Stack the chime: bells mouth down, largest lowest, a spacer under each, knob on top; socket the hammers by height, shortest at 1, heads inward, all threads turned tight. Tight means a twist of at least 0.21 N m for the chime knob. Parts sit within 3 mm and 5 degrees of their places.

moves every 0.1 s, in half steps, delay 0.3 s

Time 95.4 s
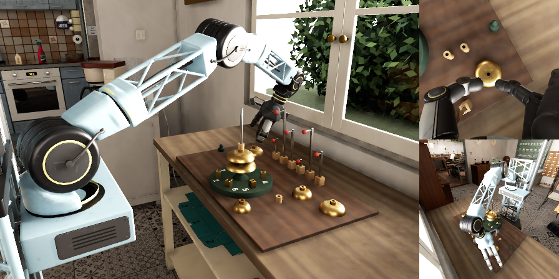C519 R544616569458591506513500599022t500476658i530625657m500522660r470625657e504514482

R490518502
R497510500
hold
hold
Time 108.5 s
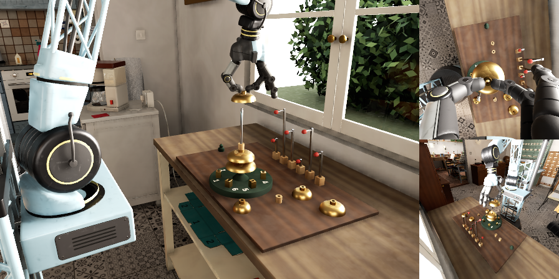C519 R524554518494597525598502518010t500480659i530597676m500513661r470595676e445445433

R496498480
R494498465
R491498451
R489500441500500503500
R489502441
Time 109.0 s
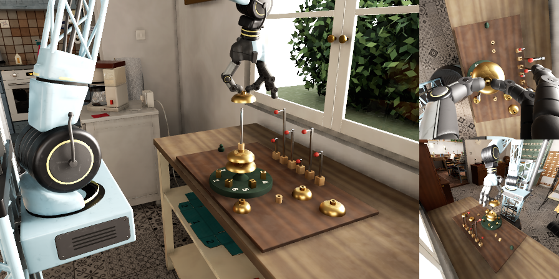C519 R524554517494597525598502518010t500480659i530597676m500513661r470595676e444445433

R491510451
R493520463
R496524478
R500524489
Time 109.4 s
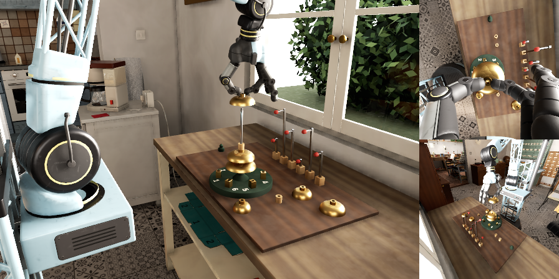C519 R522555506493596526598502518010t500480659i530597676m500513661r470595676e440443427

R500522494
R500518497
R501512499
R500506500
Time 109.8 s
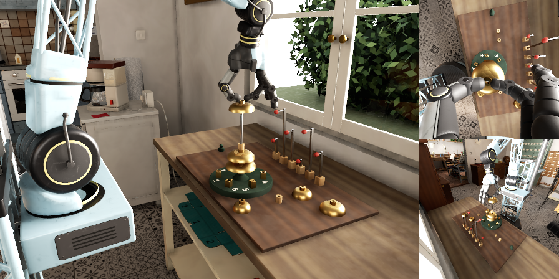C519 R521560501493596526598503518010t500480659i530597676m500513661r470595676e440443426

R500504500
hold
hold
hold
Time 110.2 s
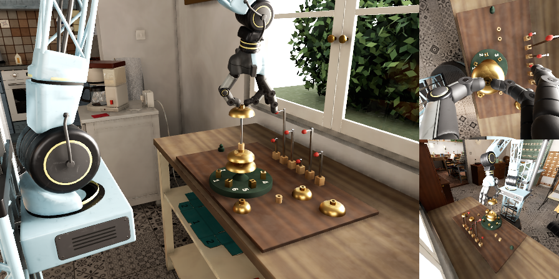C519 R521562500493596525598503518010t500480659i530597676m500513661r470595676e441443426

hold
R500502500
R500510500t500510494m500486492r500499500
R499530499504500501500
R500548497509500502500
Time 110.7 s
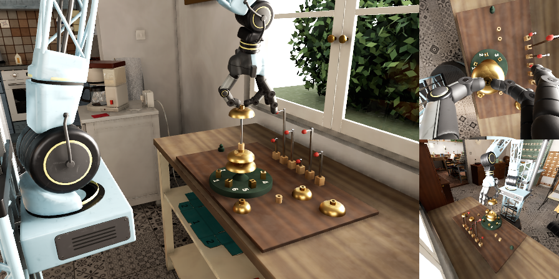C519 R521563500493596525598503518010t500480659i530597676m500513661r470595676e441443426

R501568496516502504500
R501578496521502503500
R500580494524500503500e540512513
R500576494521500503500
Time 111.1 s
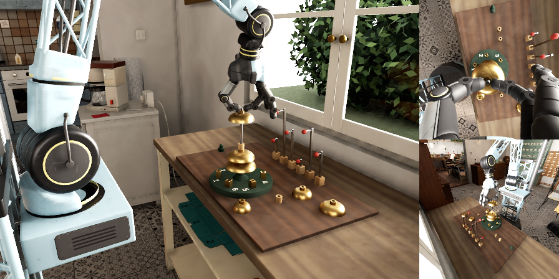C519 R521570500492595529598503519010t500480659i530597676m500513661r470594676e445444428

R500562497516500504500
R500546497510502501500
R499528499
R499516499
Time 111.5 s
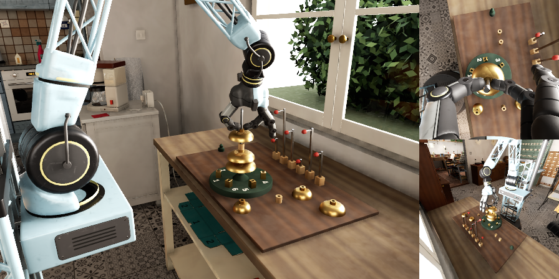C519 R521585500489590543598503518010t500480659i530597676m500513661r470594676e453447431

R500508500
R501504499
hold
hold
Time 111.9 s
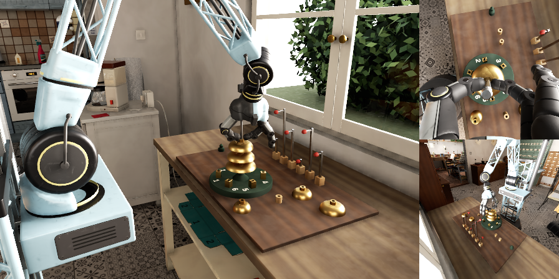C519 R521591500490589545598502518010t500480659i530597676m500513661r470594676e456448431

hold
Rt500505497m500492496
R500500497501500501500t500499500m500499500
Rm500501500
Rt500499500
Rt500498500m500502500
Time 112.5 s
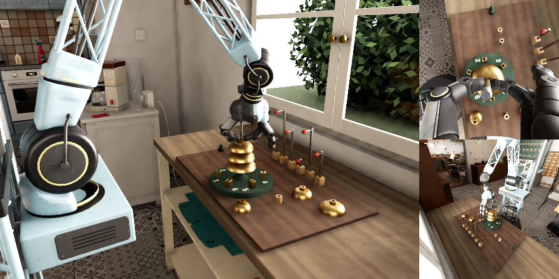C519 R522591500490589545598502518010t500480659i530597676m500513661r470594676e456448431

Rt500497500i500512494m500506500r500512494
Rt500494499i500517490m500508499r500517491
Rt500492500i500514491m500510499r500521488
Ri500514489m500508499r500514491
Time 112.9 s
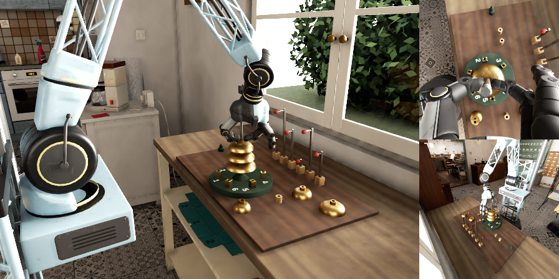C519 R522591500489588546598503518012t500479659i530597676m500514661r470594676e457448431

Rt500497500i500515488r500512491
Rr500509493
Ri500508493
R500496497
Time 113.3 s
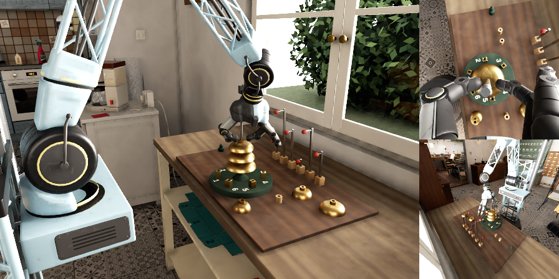C519 R522591500489588546598503518030t500472658i530614666m500525660r470616663e457448431

R501490493
R504480484499498499500
R502472489497494497500i500503497
R496468513494488497500
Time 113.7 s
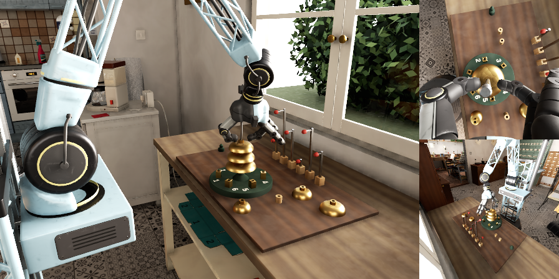C519 R522591499489588546598503518032t500471658i530623659m500526660r470624657e456448431

R488470549490482496500
R482474579486476495500
R481480594486472492500
R483490601488472492500
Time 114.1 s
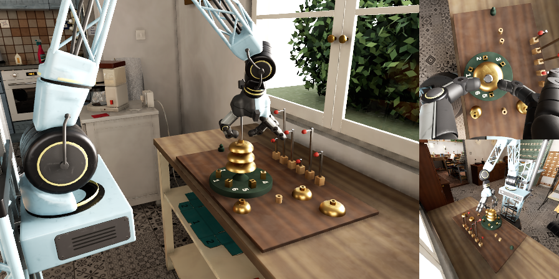C519 R521585500488589543597502523032t500471658i530623659m500526660r470624657e453447431

R486506601491474492500
R491528598496480496500
R498550593500484497500
R505566589504486498500
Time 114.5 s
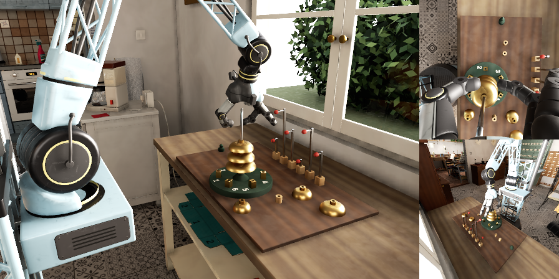C519 R518582518486594532591500541032t500471658i530623659m500526660r470624657e455450441

R509574582507486498500
R514582570508490500500
R521588560510494501500
R526592548513496501500e565560541
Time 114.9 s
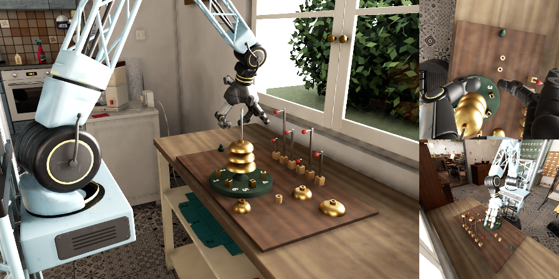C519 R517593537483594529586499552032t500471658i530623659m500526660r470624657e464458454

R526584540513496501500
R519564526510498501500
R513538515507500501500
R509520505
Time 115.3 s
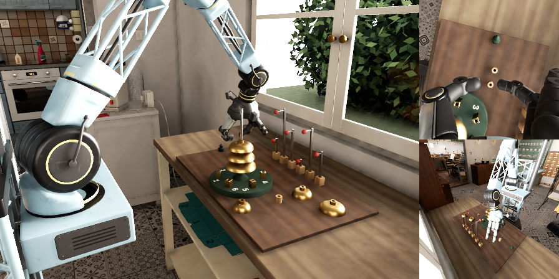C519 R521610549481592534583496556032t500471658i530623659m500526660r470624657e477470463

hold
R501504501
R500500500501500499500
hold
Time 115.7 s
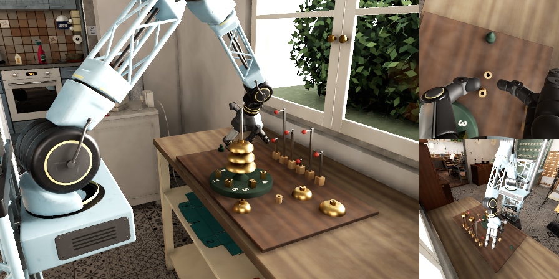C519 R524618552480591537582495557032t500471658i530623659m500526660r470624657e482474465

hold
R500500500
hold
hold
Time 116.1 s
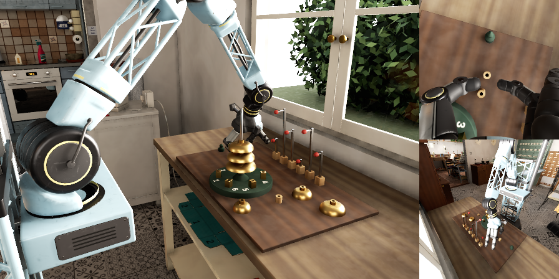C519 R524618552480591538582494557032t500471658i530623659m500526660r470624657e482474465

R499506501
R495516506
R492530509
R489540512
R491540510
R493534510
R496520507
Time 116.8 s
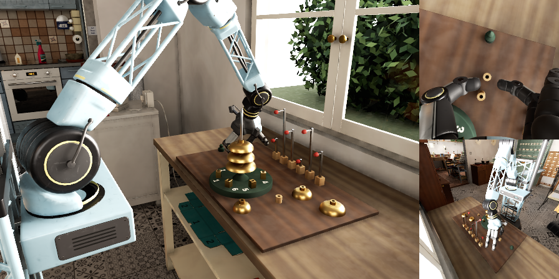C519 R523622553480591538582494557032t500471658i530623659m500526660r470624657e484477467

R497512503
hold
R500502500
hold
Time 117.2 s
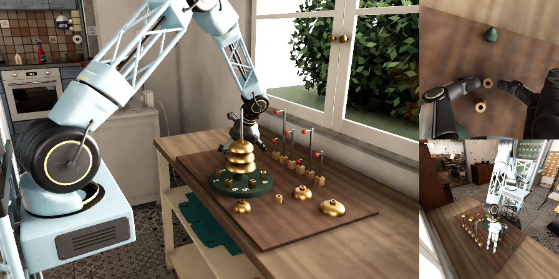C519 R522628555480591537582494557032t500471658i530623659m500526660r470624657e486480469

hold
hold
R500500500t500503500i500502498m500498500
R500502500t500505500m500495500
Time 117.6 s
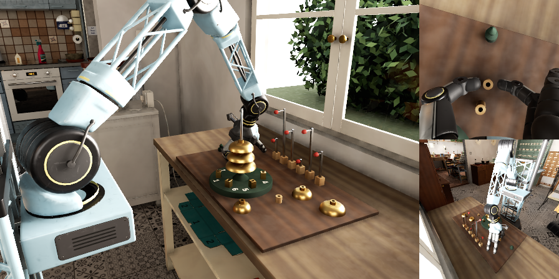C519 R521629555480591538582494557032t500471658i530623659m500526660r470624657e486480469

Rt500505500
Rt500504500m500495500
Rt500503500m500495500
Rt500503500m500495500
Rt500503499m500495500
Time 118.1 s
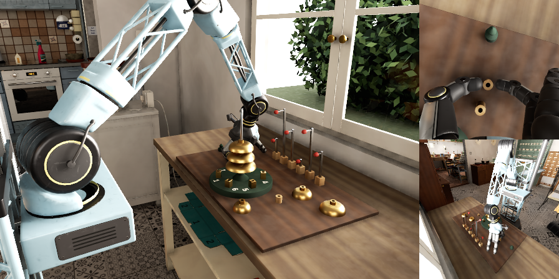C519 R521629555480591538582494557022t500476658i530622660m500521660r470624657e486481469

Rt500504499m500495500
Rt500502498m500496498
R500498500t500506496i500499500m500489493r500497503
R501496499t500510493i500496504m500482488r500493506
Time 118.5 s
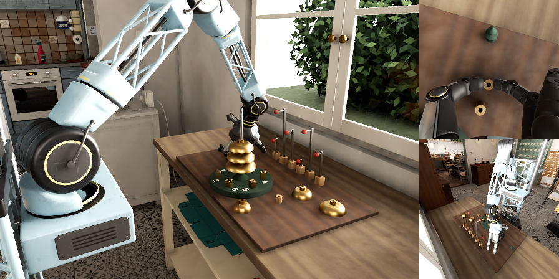C519 R521629555480591538582494557015t500478658i530621660m500517661r470624657e486481469

R503486497t500511494i500493505m500481489r500491507
R505470491t500512494i500493505m500481490r500490508
R502450480i500492506r500493505
R496432469500502500500i500492505r500497502
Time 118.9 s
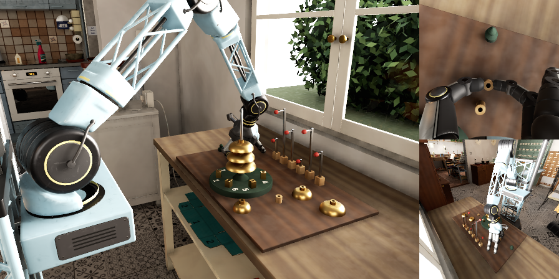C519 R522628555480591538582494557012t500480657i530616664m500515658r470616664e486480469

R488418459497502500500r500498501
R481410453497504500500r500497502
R478406450496504499500i500495503r500496502
R475402447i500493504r500496502
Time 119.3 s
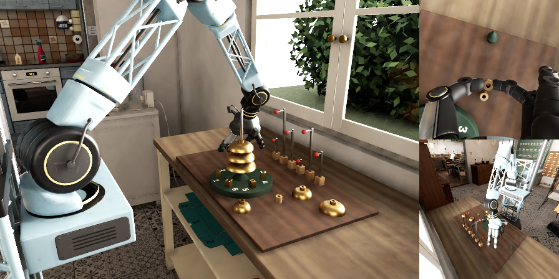C519 R521618551481591538583494556012t500480657i530607671m500515659r470609669e482474464

R477402446497504500500
R478404441499510501500r500495502
R486404438500516500500
R495406435500520500500i500498500r500494503
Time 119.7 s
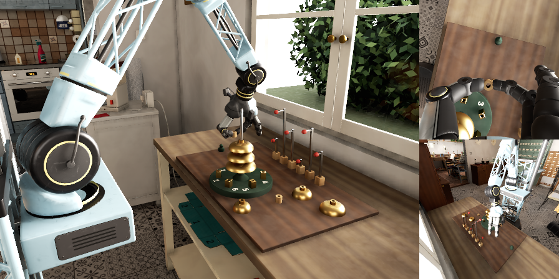C519 R517599541483591537584494554012t500480657i530601674m500515659r470604672e470461454

R507412430500524503500r500494503
R517416426500528503500i500498501
R524422427501530501500i500498501
R526428431501528501500
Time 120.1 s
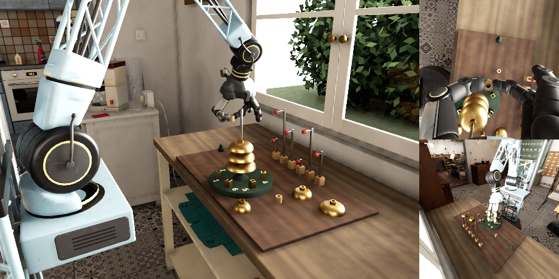C519 R515578527488591539591494541012t500480657i530597675m500515659r470597675e452448437

R523444445501524501500
R515462463501516501500
R506480481499508501500
R505490491499504501500
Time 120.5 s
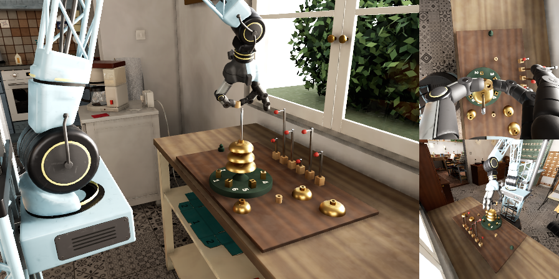C519 R520563513496590542597494523012t500480657i530595676m500515659r470595676e441443426

R503496497
hold
hold
hold
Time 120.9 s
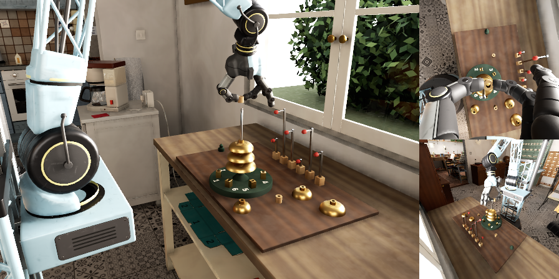C519 R521560510497590542598495518012t500480657i530595676m500515659r470595676e439442424

R501500499
hold
hold
hold
R498500493
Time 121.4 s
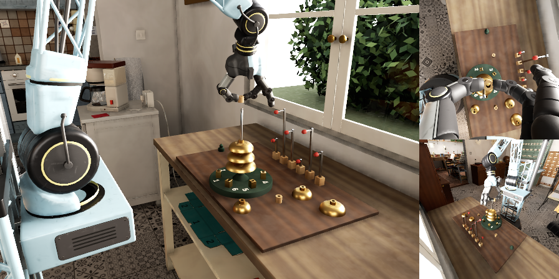C519 R521560510497591542598495519012t500480657i530595676m500515659r470595676e439442424

R499500483
R499500469
R500502462
R499506466
R499510477
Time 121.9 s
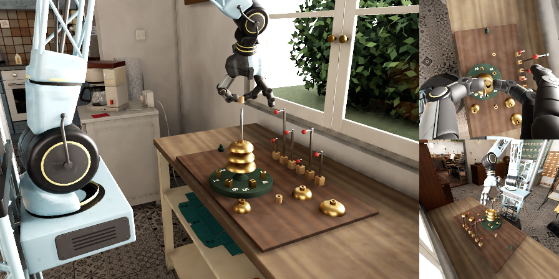C519 R521560508497591542598495519012t500480657i530595676m500515659r470595676e438442423

R500514489500500500500
R500514494
R500512497
R500508497
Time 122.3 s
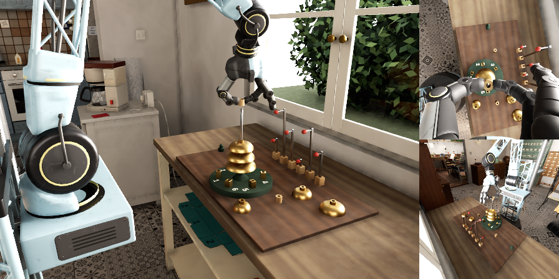C519 R521562502497590543598495519012t500480657i530595676m500515659r470595676e437442421

hold
hold
R500500500
hold
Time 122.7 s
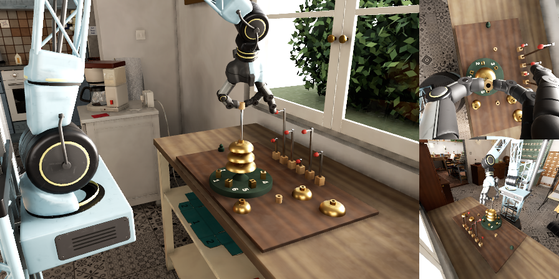C519 R521564502497590543598495518012t500480657i530595676m500515659r470595676e438442421

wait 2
R500504500
R500512500
R500532500
R500552500
R500572500
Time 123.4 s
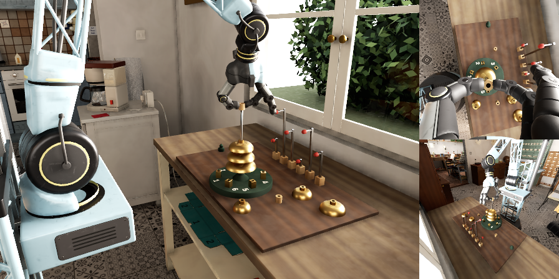C519 R521565501497590543598495518012t500480657i530595676m500515659r470595676e439442422

R500580500
R500574500
R500562500
R499546499e524508522
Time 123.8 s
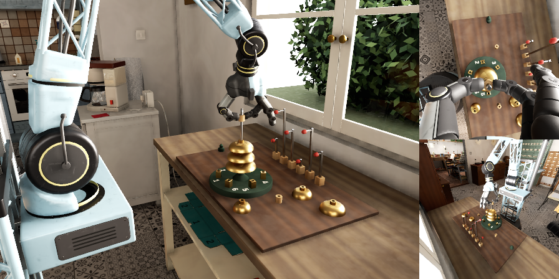C519 R521578502497590543598495518012t500480657i530595676m500515659r470595676e445444426

R500532500
R500520500
R500510500
R500504500
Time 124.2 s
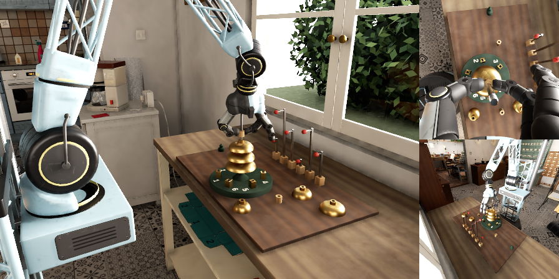C519 R521588502497590543598495519012t500480657i530595676m500515659r470595676e451446430

hold
hold
hold
R499500499t500509496m500485493
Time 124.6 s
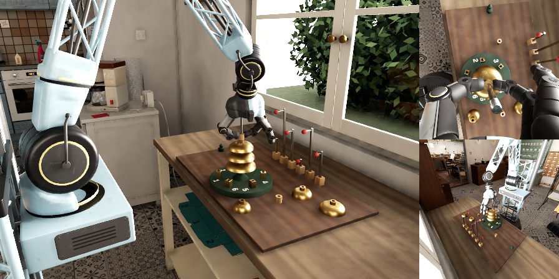C519 R521590502497590543598495518012t500480657i530595676m500515659r470595676e452446431

R500500497t500503499m500495498
Rt500499500m500499500
Rm500500499
Rt500499499m500500499
Rm500500499
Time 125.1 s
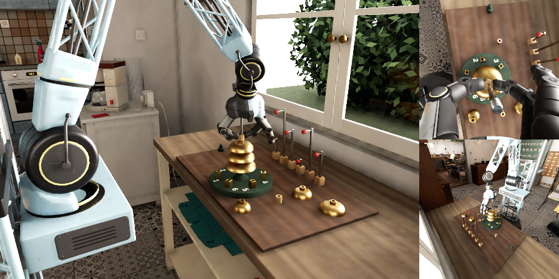C519 R521590501497590543598495518013t500479657i530595676m500516660r470595676e452446430

Rt500497500m500502500
Rt500493500i500510495m500508500r500510495
Rt500491500i500519490m500511500r500517491
Rt500495501i500522486m500507501r500519489
Rt500499501r500515490
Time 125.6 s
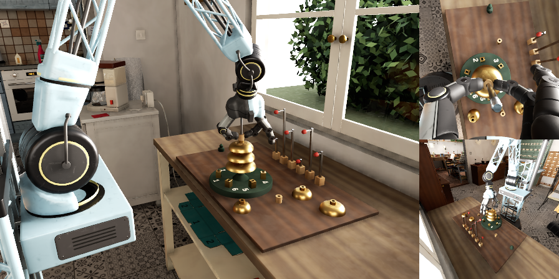C519 R521590501497590543598495518018t500476657i530595676m500518659r470595676e452446430

R500496497t500506501i500511490m500496501r500514488
R500494497t500504500m500499500
R504486487t500506499i500508493m500496498r500504496
R510480471t500501500i500507494m500498500r500503498
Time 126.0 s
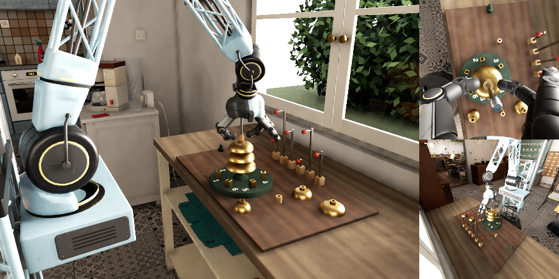C519 R521590501497590543598495518032t500471658i530614666m500526660r470616664e452446430

R525482452501500501500t500499500m500499500
R543494439503500503500t500502499i500503497m500493498r500497503
R564510434504500504500t500500501i500504496m500499500r500499500
R575524433506500505500t500501500i500503497m500498500
